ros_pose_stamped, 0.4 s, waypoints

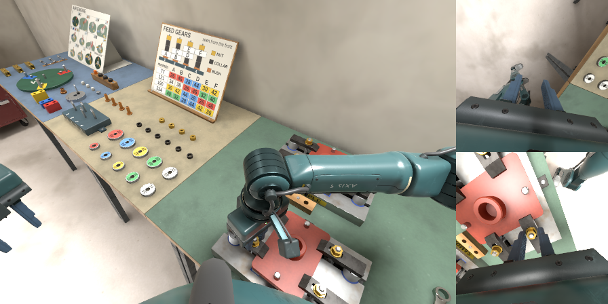R 324 -71 949, 0 0 -100, -56 83 0, 25. L 319 356 1032, 0 0 -100, 86 -52 1, 41. Base. Camera 112 -4 1407, 72 -4 -69, -5 -100 0
right_pose: {position: {x: 0.3244, y: -0.0709, z: 0.9486}, orientation: {x: 0.293, y: -0.956, z: -0.001, w: 0.000}}
right_gripper: {position: 0.0250}
left_pose: {position: {x: 0.3187, y: 0.3555, z: 1.0322}, orientation: {x: 0.870, y: 0.492, z: 0.001, w: 0.002}}
left_gripper: {position: 0.0406}
base: {forward: 0.0000, left: 0.0000, turn_left: 0.000}

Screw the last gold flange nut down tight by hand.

right_pose: {position: {x: 0.3248, y: -0.0710, z: 0.9485}, orientation: {x: 0.673, y: -0.740, z: 0.000, w: 0.000}}
left_pose: {position: {x: 0.3186, y: 0.3557, z: 1.0322}, orientation: {x: 0.870, y: 0.492, z: 0.001, w: 0.002}}
base: {forward: 0.0001, left: 0.0000, turn_left: 0.000}
